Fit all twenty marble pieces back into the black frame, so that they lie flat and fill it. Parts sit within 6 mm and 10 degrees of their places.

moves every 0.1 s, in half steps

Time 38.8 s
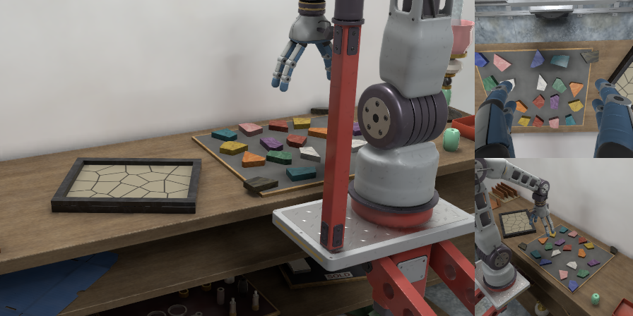C522 R541596604500600501410501456126t518426647i518574647m482574647r482426647e579487532

hold
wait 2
R500498500e502510494
Re506518491
Re506522490
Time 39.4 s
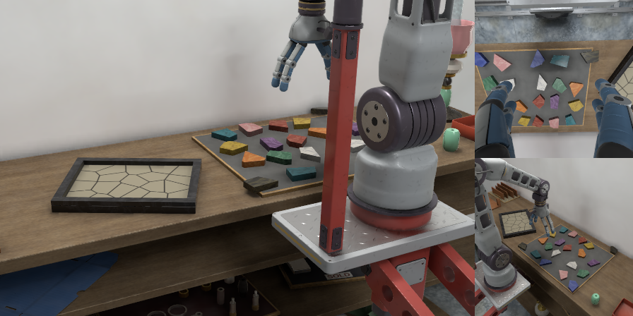C522 R541596604500600501410501456126t518426647i518574647m482574647r482426647e580489531

Re507524488
Re507528488
Re508532486
Re508536486
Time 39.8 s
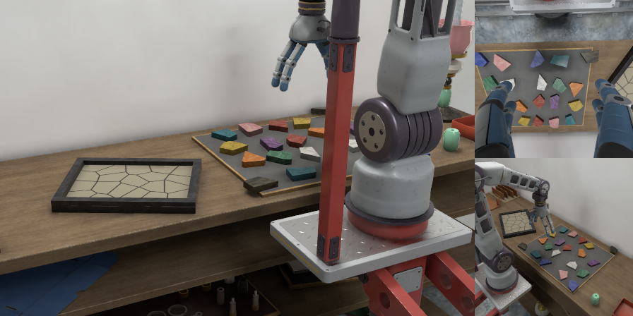C522 R541596604500600501410501456126t518426647i518574647m482574647r482426647e581495529

R500498500e508540486
Re508542486
Re508544486
Re507544488
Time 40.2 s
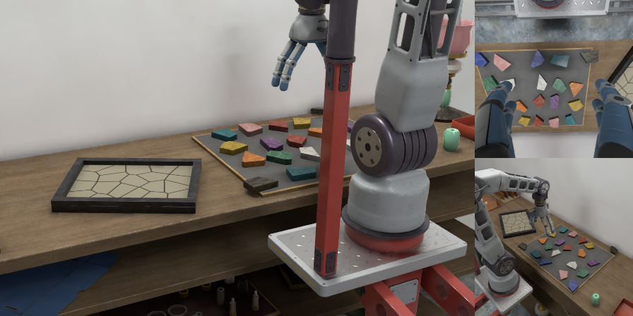C522 R541596604500600501410501456126t518426647i518574647m482574647r482426647e583504526

Re506544490
Re506544491
Re505544493
Re505544493
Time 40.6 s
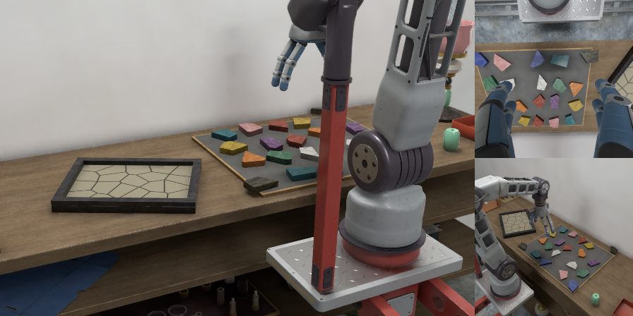C522 R541596604500600501410501456126t518426647i518574647m482574647r482426647e584514523

Re502544494
Re502544494
R497500501e502544496
Re501544498
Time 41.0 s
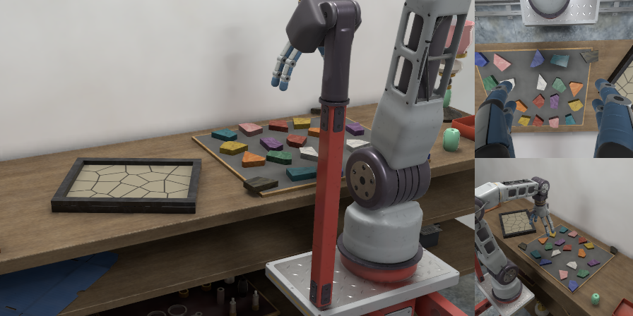C522 R541596604500600501410501456126t518426647i518574647m482574647r482426647e585523522

Re501544498
Re501542498
Re500536500
Re500528500
